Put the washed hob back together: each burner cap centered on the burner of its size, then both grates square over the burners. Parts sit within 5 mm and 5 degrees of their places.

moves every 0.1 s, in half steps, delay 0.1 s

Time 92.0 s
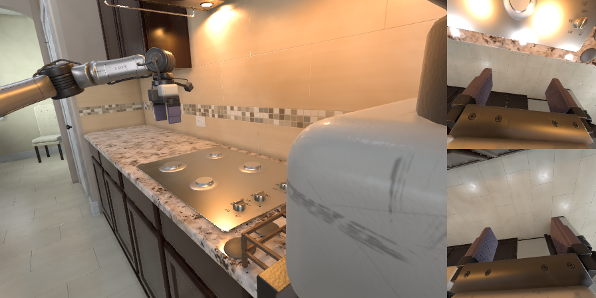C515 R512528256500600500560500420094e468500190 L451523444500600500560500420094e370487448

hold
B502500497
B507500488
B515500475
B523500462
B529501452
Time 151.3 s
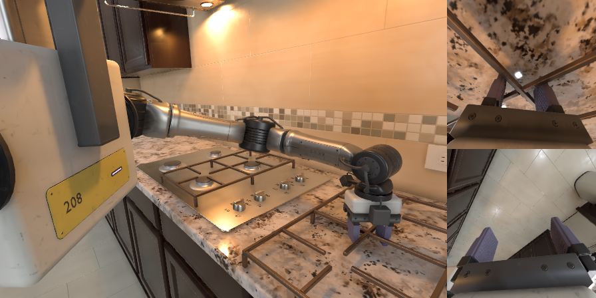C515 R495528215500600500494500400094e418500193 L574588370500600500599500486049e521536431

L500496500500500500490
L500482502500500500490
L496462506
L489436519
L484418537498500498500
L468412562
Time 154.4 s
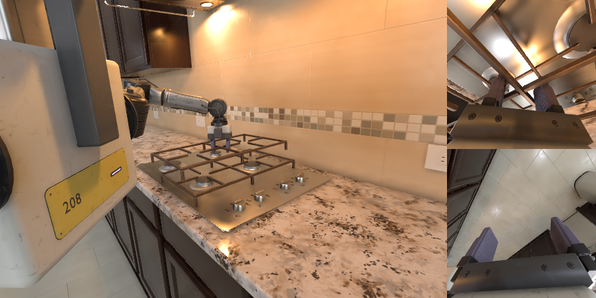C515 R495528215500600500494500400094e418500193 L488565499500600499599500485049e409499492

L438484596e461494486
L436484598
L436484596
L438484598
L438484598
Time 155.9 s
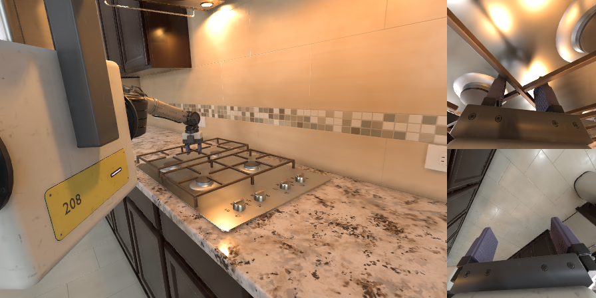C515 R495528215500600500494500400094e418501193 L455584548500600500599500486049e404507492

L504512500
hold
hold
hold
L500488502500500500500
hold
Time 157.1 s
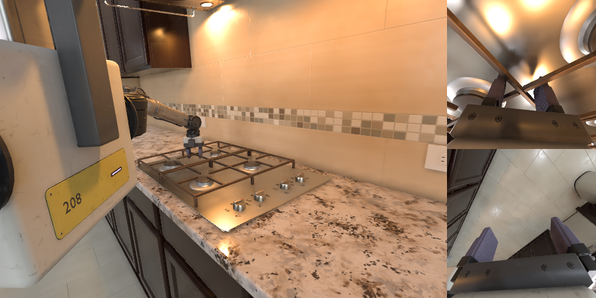C515 R495528215500600500494500400094e418500193 L455586548500600500599500486050e405507492

hold
hold
hold
L500490500
L500474498
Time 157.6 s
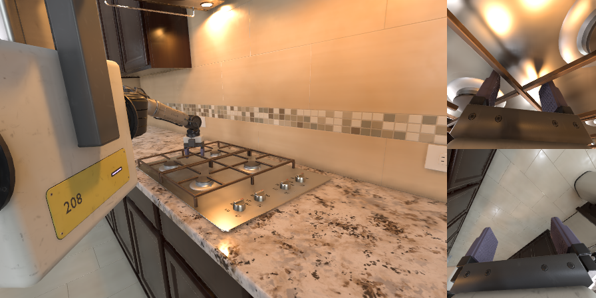C515 R495529215500600500494500400094e418500193 L456586548500600500599500486069e405507492

L499454488
L495436476
L495426458
L491426441e448468473
L490432429e444472469
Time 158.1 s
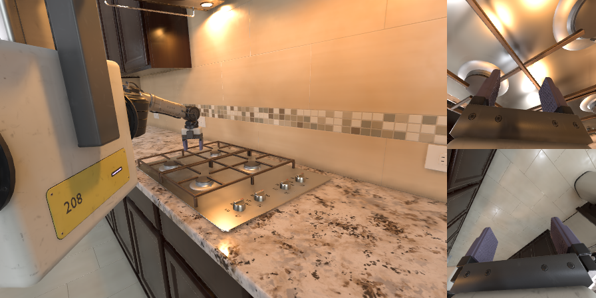C515 R495529216500600500494500400094e418500193 L455570541500600501599500486069e395499487

L489438421
L489444415
L489450413
L489456419
L490462427e464482468
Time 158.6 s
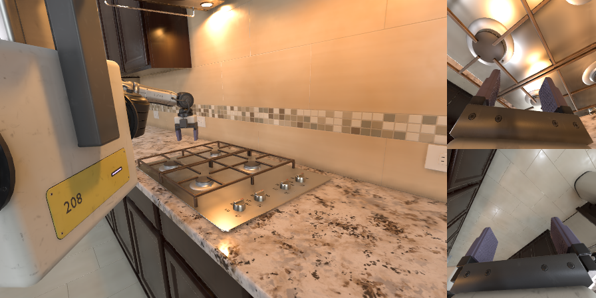C515 R495528215500600500494500400094e418500193 L451554518500600501599500486069e382490478

L493472444
L496480460
L497488478
hold
hold
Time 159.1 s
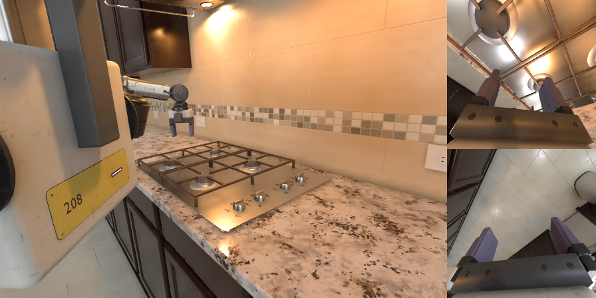C515 R495528215500600500494500400094e418501193 L450549508500600501599500486069e377488473

hold
hold
hold
hold
hold
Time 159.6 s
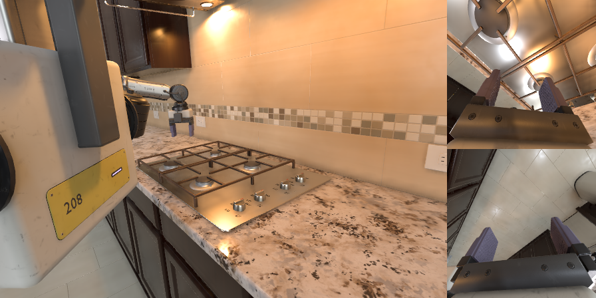C515 R495528215500600500494500400094e418501193 L450549508500600500599500486069e378488473

hold
hold
hold
hold
hold
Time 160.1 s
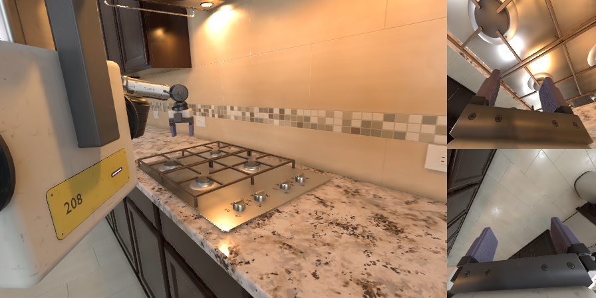C515 R495528215500600500494500400094e418501193 L450549508500600500599500486069e378488473

done
